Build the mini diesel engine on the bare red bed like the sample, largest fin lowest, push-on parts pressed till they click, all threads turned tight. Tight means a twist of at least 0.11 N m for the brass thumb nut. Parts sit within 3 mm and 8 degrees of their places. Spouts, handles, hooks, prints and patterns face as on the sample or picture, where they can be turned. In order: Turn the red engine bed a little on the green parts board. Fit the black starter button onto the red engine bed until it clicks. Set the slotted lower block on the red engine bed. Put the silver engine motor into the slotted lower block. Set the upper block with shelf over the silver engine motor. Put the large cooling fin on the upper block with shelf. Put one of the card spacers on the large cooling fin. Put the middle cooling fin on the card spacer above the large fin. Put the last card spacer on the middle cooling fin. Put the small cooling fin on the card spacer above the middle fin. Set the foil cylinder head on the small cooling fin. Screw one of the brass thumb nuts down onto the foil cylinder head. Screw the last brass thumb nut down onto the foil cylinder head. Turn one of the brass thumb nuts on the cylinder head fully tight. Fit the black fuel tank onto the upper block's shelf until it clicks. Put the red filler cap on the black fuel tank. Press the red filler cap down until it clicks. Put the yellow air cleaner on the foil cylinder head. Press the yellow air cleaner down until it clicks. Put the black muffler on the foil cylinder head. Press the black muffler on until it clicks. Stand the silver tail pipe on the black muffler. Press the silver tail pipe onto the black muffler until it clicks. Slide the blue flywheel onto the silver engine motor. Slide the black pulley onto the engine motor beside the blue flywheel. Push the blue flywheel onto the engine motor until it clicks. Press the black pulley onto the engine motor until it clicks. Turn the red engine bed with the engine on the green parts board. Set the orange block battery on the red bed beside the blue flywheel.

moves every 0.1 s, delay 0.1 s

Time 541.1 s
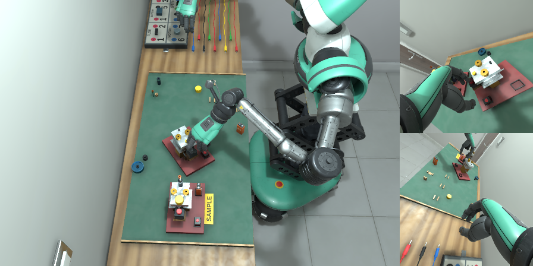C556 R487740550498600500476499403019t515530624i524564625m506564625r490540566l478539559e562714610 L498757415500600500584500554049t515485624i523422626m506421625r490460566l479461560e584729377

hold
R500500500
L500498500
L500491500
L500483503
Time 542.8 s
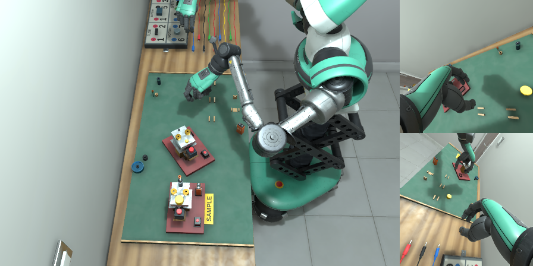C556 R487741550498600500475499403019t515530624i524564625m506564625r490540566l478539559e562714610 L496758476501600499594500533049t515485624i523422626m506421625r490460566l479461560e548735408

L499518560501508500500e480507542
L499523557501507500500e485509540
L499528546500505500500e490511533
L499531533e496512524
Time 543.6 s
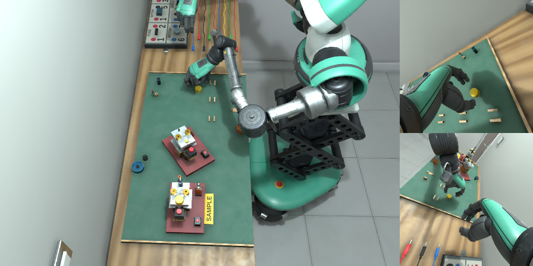C556 R487741550499600500476499403019t515530624i524564625m506564625r490540566l478539559e562714610 L495776503501600499597499524049t515485624i523422626m506421625r490460566l479461560e541742428

hold
hold
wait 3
L499507499
L499514499500501501500
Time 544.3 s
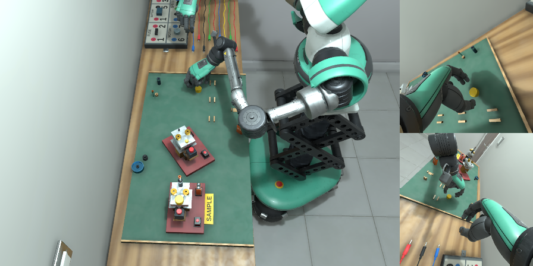C556 R487741550498600500475499403019t515530624i524564625m506564625r490540566l478539559e562714610 L495777503501600499597499523049t515485624i523422626m506421625r490460566l479461560e541743428

L500518499
L501516500
L500510500
hold
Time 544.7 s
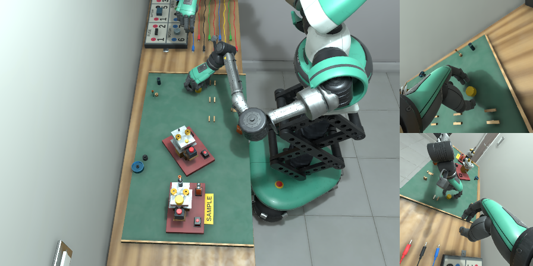C556 R487741550498600500475499403019t515530624i524564625m506564625r490540566l478539559e562714610 L495783503500600499597500523049t515485624i523422626m506421625r490460566l479461560e543745427

hold
hold
Lt500495500i500505500m500504500
hold
Lt500495500i500505500m500504500
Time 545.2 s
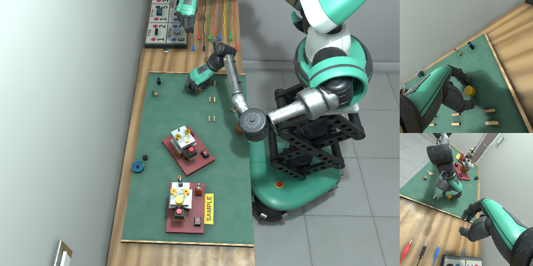C556 R487741550498600500475499403019t515530624i524564625m506564625r490540566l478539559e562714610 L495784503500600499597500523042t515482625i523425626m506424625r490460566l479461560e543745427

Lt500496500i500505500m500504500
Lt500496500i500505500m500504500
Lt500496500i500506500m500504500
Lt500496500i500506500m500504500
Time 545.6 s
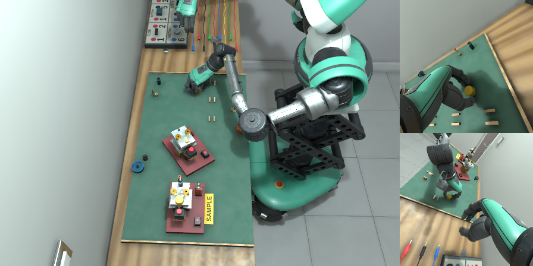C556 R487741550498600500475499403019t515530624i524564625m506564625r490540566l478539559e562714610 L495784503500600499597500523032t515477625i523431626m506429625r490460566l479461560e543745427

Lt500495500i500506500m500504501
Lt500495500i500506500m500504501
Lt500495500i500506500m500505500
Lt500500499i500501500m500506500
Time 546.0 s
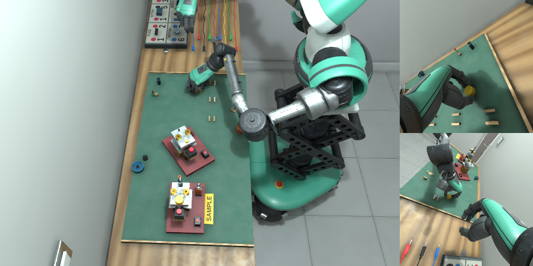C556 R487741550498600500475499403019t515530624i524564625m506564625r490540566l478539559e562714610 L495784503500600499597500523023t515474625i524437626m506434626r490460566l479461560e543745427

Li500500499m500506499
Lm500505500
Lt500496499i500504499m500501499
Lt501489498i499507498m500503498r500500498l500499498
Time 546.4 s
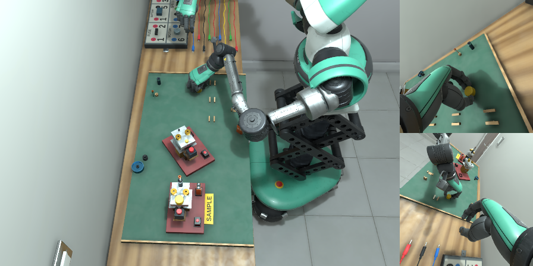C556 R487741550498600500475499403019t515530624i524564625m506564625r490540566l478539559e562714610 L495784503500600499597500523022t515475624i524437625m506439626r490460566l479461560e543745427

Lt501488498r500500497l501500497
Lt501487497i499506498m500504498l501499497
Li499507498m500505498r500500497l501499497
Lr500500497
Lt501487497r500500497l500500498
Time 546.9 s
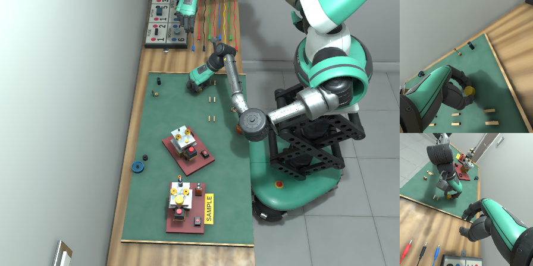C556 R487741550498600500475499403019t515530624i524564625m506564625r490540566l478539559e562714610 L495784503500600499597500523020t515473624i524438625m506438625r490460562l479460556e543745427

Lr500500497l500500498
L500497500t501486497i499508498m500506498l500500498
L501491500r500499497l500499498
L500484496l500499498
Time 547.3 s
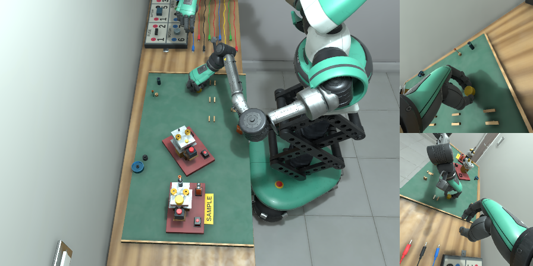C556 R487741550498600500475499403019t515530624i524564625m506564625r490540566l478539559e562714610 L495783503500600499597500523019t515473624i524438625m506438625r490460559l479460553e542745427

L499479488t501486496r500499498
L497475475500498500500t501485496i498509497r499499498l500499499
L496471461500496500500l500499499e506486471
L495470449500494500500r499499499e510485464
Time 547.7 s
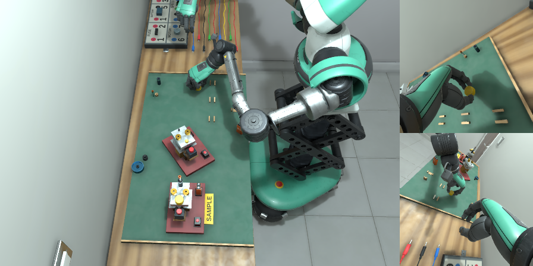C556 R487741550498600499475499403019t515530624i524564625m506564625r490540566l478539559e562714610 L494774496500600499597500524019t515473624i524439626m506438625r490458557l478458552e543741420

L494470443500492499500t501484495m500507497r500499499e514485462
L493472441500491499500t501483495i498510497e517487464
L493472440500491500500e519486465
L494473440500491500500m499507497r500499500e521487467
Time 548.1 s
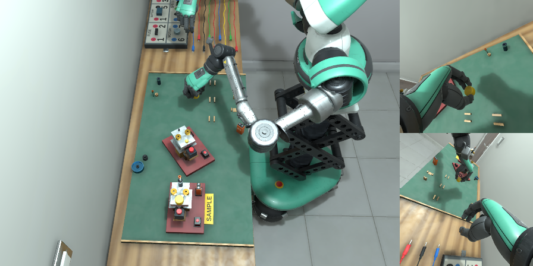C556 R487740550498600499476499403019t515530624i524564625m506564625r490540566l478539559e562714610 L491762473501600500594500535019t515472624i524439626m507438625r490457556l478458551e550735405

L494473440500491500500e521487470
L493475440500491500500e522487473
L493477439499491499500
L493477438499491500500
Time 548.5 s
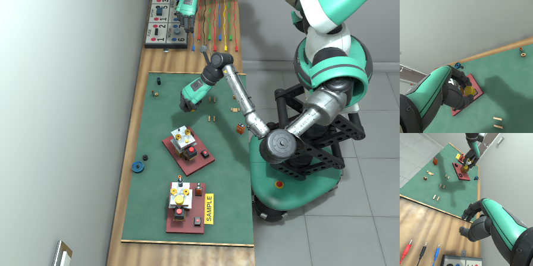C556 R487741550499600499475499403019t515530624i524564625m506564625r490540566l478539559e562714610 L489752448501600500588499547019t515472624i524439626m506438625r490457556l478458551e559730393

L494482439500492500500
L494489444500494500500
L495498454
L496507469
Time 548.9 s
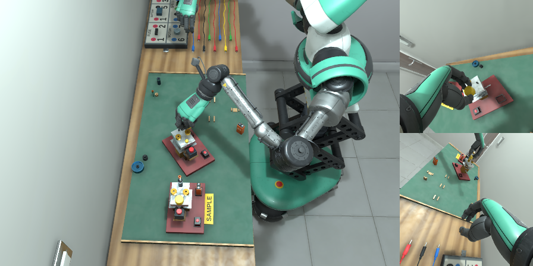C556 R487741550498600499475499403019t515530624i524564625m506564625r490540566l478539559e562714610 L486746424501600500583499555019t515472624i524439626m506438625r490457556l478458551e568728386

L498514485499499500500
L500514495
hold
hold
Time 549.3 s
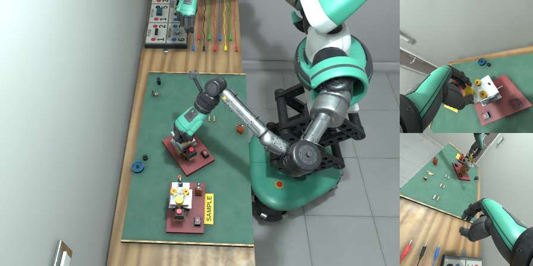C556 R487741550498600500475499403019t515530624i524564625m506564625r490540566l478539559e562714610 L485750418501600499583499556019t515472624i524439626m506438625r490457556l478458551e571729384

hold
L500500500t503484495
hold
hold
hold
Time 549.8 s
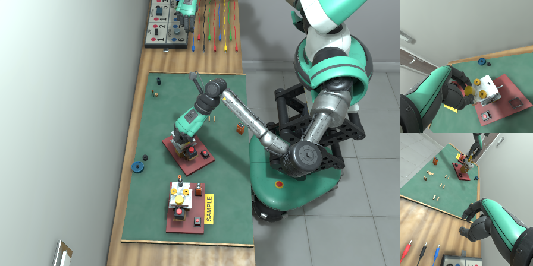C556 R487741550498600500475499403019t515530624i524564625m506564625r490540566l478539559e562714610 L485751418501600499583499556019t516472624i524439626m506439625r490457556l478458551e571729384

hold
L499501500501501500500
L499503500501502501500
L499505500501502501500
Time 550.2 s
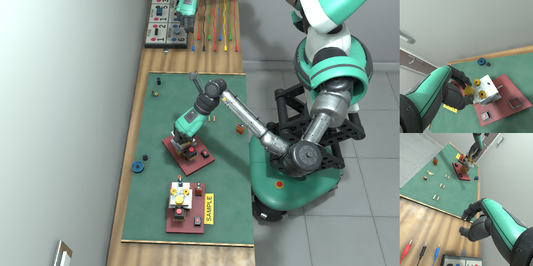C556 R487741550498600500476499403019t515530624i524564625m506564625r490540566l478539559e562714610 L485751418501600500584499555019t516472624i524439626m506439625r490457556l478458551e571729384

L500505500
L500506500
L500506500t501484496i498511496m500506498
hold
